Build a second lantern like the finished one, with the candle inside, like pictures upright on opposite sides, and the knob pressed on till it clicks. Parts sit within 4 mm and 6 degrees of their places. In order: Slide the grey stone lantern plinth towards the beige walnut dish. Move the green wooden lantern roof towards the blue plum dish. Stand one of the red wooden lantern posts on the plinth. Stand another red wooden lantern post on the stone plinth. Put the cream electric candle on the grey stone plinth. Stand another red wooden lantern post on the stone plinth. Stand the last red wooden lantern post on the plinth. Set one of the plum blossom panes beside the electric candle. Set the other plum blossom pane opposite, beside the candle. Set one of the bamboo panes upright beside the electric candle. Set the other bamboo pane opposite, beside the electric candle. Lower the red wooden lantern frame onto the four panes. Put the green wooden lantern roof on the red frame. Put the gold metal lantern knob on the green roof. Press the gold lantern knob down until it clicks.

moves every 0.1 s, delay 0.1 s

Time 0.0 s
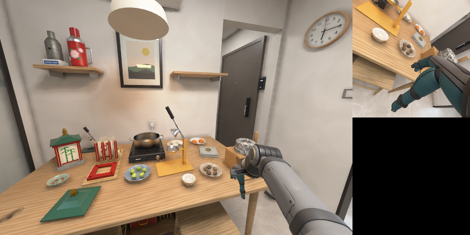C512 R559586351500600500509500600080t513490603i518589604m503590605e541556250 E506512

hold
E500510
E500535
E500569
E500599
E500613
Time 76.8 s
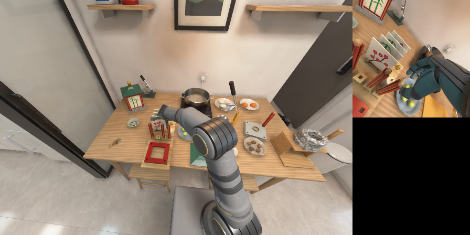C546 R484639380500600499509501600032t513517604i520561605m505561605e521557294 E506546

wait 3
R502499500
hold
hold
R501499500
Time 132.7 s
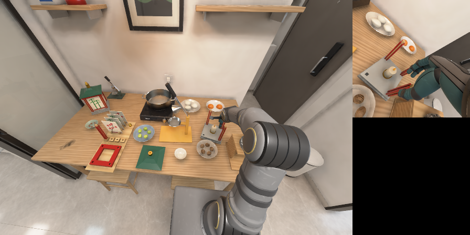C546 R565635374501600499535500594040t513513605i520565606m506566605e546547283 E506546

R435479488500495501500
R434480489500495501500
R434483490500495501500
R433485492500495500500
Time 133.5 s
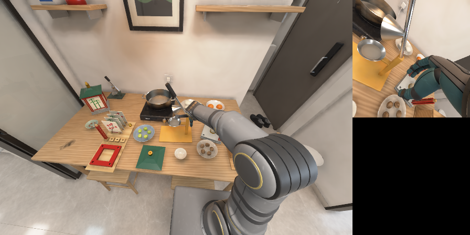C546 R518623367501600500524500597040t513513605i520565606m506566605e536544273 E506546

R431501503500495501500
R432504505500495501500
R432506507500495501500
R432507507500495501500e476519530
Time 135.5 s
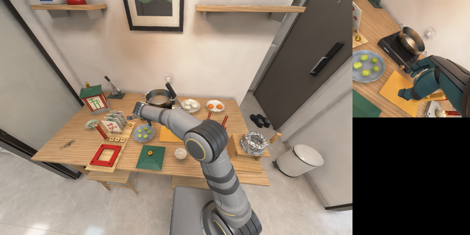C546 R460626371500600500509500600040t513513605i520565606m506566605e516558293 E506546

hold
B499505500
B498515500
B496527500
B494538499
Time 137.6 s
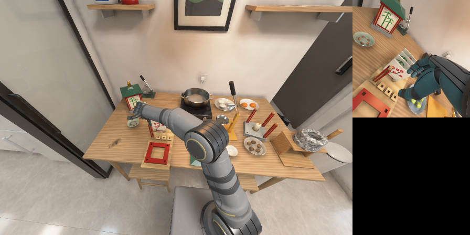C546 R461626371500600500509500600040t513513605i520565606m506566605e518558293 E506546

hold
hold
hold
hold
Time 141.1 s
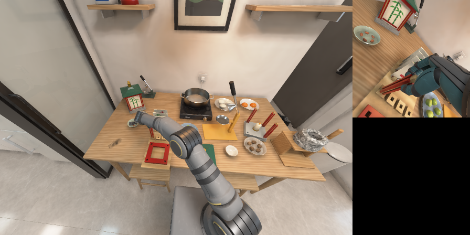C546 R452651384500600500509500600017t513524605i520553606m506554605e506579305 E506546

Rt500500499i500499500m500497500
Rt500506498i499497499m500498499
Rt501512497i499495498m499497498
R501499500t502516495i499493497m499495497
R501492500
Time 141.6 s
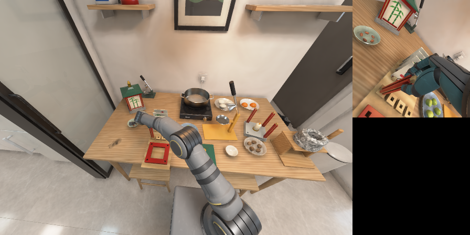C546 R452651384500600500509500600014t512525604i520551606m505552605e506579305 E506546

R501485500i499492498m500494498
R501481500i498492498
R501482500t501513496
hold
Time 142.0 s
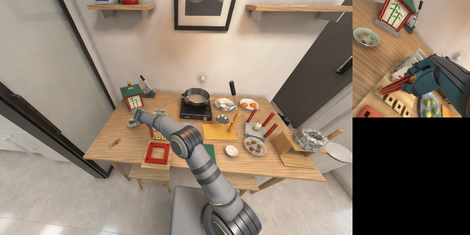C546 R452648384500600500508500600013t513526604i521551606m505552605e506577304 E506546

R500494500
hold
hold
hold
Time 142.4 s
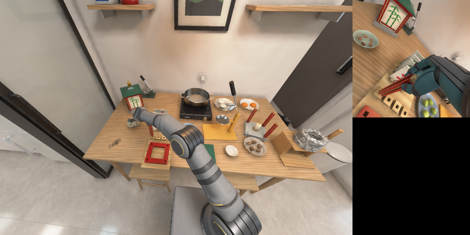C546 R452645384500600500509500600013t513526604i520551606m505552605e507576304 E506546

R504493496
R507486492
R513472483
R517462477
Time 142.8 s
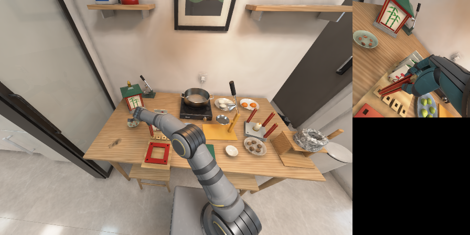C546 R453642382500600500509500600013t513526604i520551606m505552605e507574303 E506546

R519457474
R518460476
R514471482
R509480488499500500500
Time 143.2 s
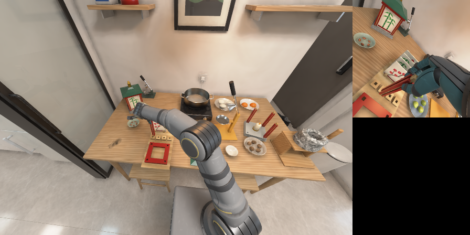C546 R459628374500600501508499600013t513526604i520551606m505552605e514561296 E506546

R505490494
hold
R502499500
hold
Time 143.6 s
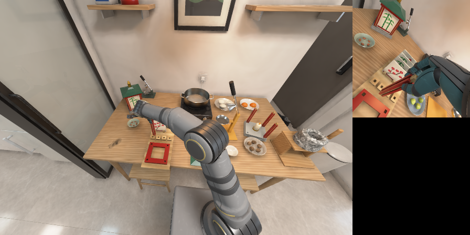C546 R461625371500600500508500600013t513526604i520551606m505552605e516558292 E506546

hold
B500498500
Ri499491497m500493497 B502490500
B503479500
B505468501
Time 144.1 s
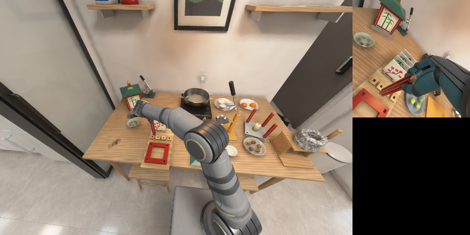C546 R461625371500600500508500600013t513526604i520551606m506552605e517558293 E506546

B506458501
B509448501
B510440501
B511434502
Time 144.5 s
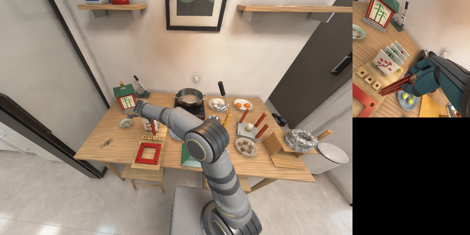C546 R461625371500600500508500600013t513526604i520551606m506552605e514558292 E506546

B511430502
B511428502
B511428501
B511429501
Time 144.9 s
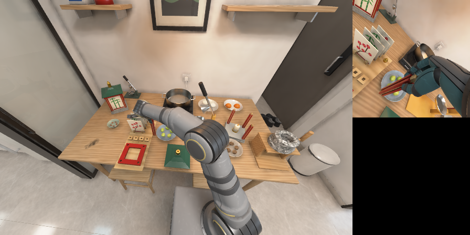C546 R461625371500600500508500600013t513526604i520551606m506552605e513558292 E506546

B511432502
B510437502
B509444501
B507453501
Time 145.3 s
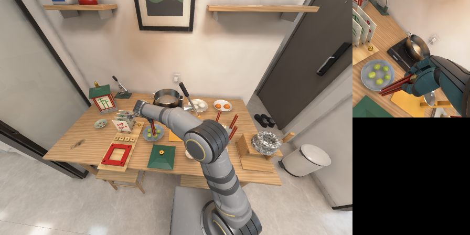C546 R460625371500600500508500600013t513526604i520551606m506552605e513558292 E506546

B506462501
B504473501
B503484500
hold
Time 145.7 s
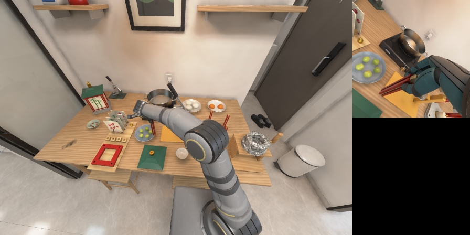C546 R460625371500600500508500600013t513526604i520551606m506552605e515558292 E506546

hold
hold
hold
hold
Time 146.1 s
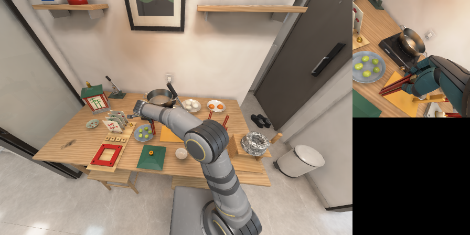C546 R461625371500600500508500600013t513526604i520551606m506552605e517558293 E506546

hold
hold
R508496499500501500500
R517491498
R532484497500503500500
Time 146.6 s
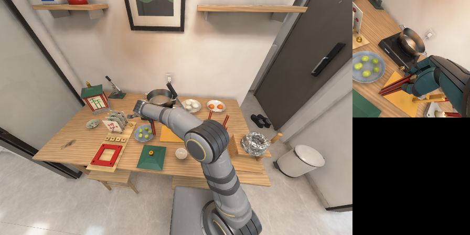C546 R462624371500600500509500600013t513526604i520551606m506552605e517558292 E506546

R545478496500505500500
R555476496500506500500t502512497
R560476497501506500500
R562479499501506500500
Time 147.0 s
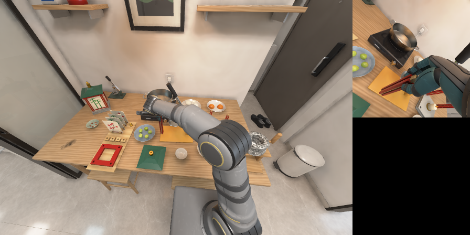C546 R477617370500600500514500599013t513525604i520551606m506551605e524551286 E506546

R564482501500507500500
R564486503500507500500
R565489506500507500500
R565492508500507499500
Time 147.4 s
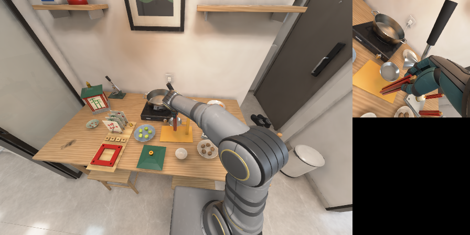C546 R499611370499600501522499598013t513525605i520550606m506551605e532546278 E506546

R565495510500508499500t502514496m499494497
R564498511500508499500
R564499512501507500500
R564500512501507500500
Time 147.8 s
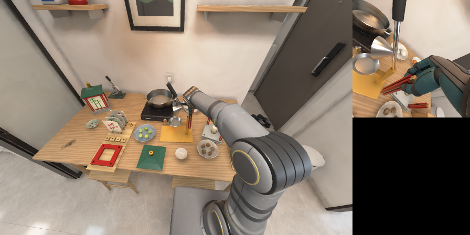C546 R521610374500600502531498595013t513525605i520550606m506551605e536544274 E506546

R565501512501507500500
R562507513501507499500
R557516515501506500500
R545532517500505500500
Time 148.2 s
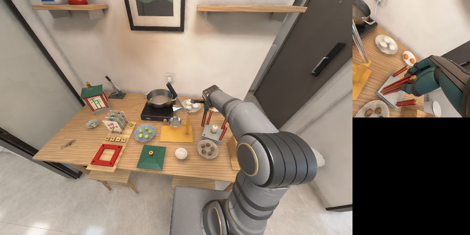C546 R543611378501600503539497592013t513525605i520550606m505551605e539545275 E506546

R531545519500504500500
R515556519
R504560518
R499557514
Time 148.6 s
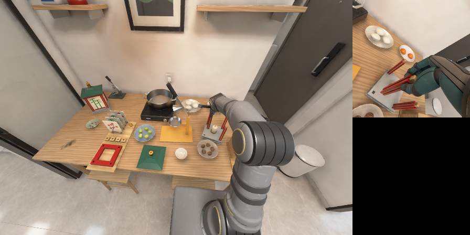C546 R553627385500600502543498590013t513525605i520550606m505551605e541548285 E506546

R498549511
R499536507
R500524504
R500512501
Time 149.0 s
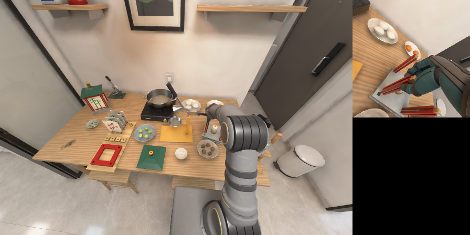C546 R553644388501600502542498590013t513525605i520550606m505551605e539555296 E506546

hold
hold
hold
hold
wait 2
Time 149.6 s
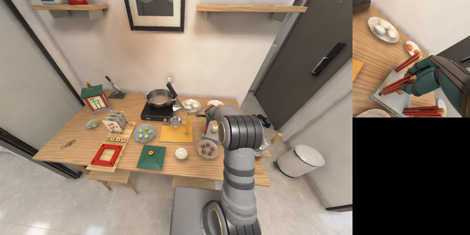C546 R553646388501600503543497590013t513525605i520550606m505551605e538556297 E506546

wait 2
R500500500499499501500
R501501500498498502500
R501502500498497503500
R502504500498498503500
R501507500
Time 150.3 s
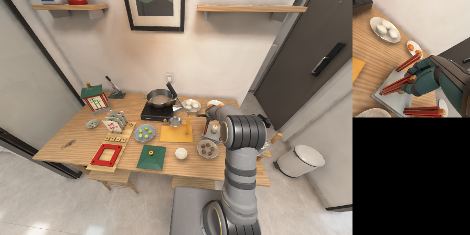C546 R553646388499600501541499591013t513525605i520550606m505551605e540556298 E506546

R501510500499499501500
R500511500
R501510500
R501506500
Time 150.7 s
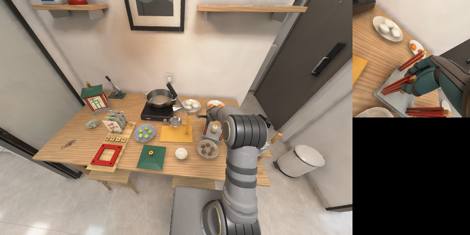C546 R553649388497600500539501592013t513525605i520550606m505551605e542557299 E506546

Rt501514496m500495498
hold
R500501500
hold
Rt500510497i499494498m499496499
Rt500504499i500498499m500499499
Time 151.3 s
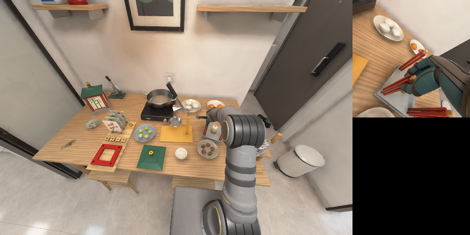C546 R553650389497600500539501592013t513525605i520550606m506551605e541558300 E506546

Rt500499500i500501500m500501500
Rt500499500i500501500
Rt500498500i500502500m500502500
Rt500498500i500503500m500503500
Rt500495500i500507500m500506500
R501499500t500490500i500512500m500511500
